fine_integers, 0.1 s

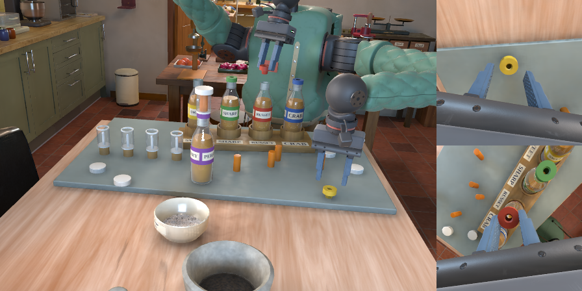R 555 48 1187, 29 -11 -95, -36 -93 0, 30. L 806 301 996, 0 0 -100, 0 -100 0, 49. Base. Camera 1735 361 1449, -86 -33 -40, -38 93 4
55454,4822,118741,30010,-5550,4753,3013,80644,30062,99593,31388,-48,-10,4925,0,0,0

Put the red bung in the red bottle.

54587,4812,117620,30056,-5341,4775,2254,80707,30042,99546,31387,-51,-25,4925,-6,-2,0
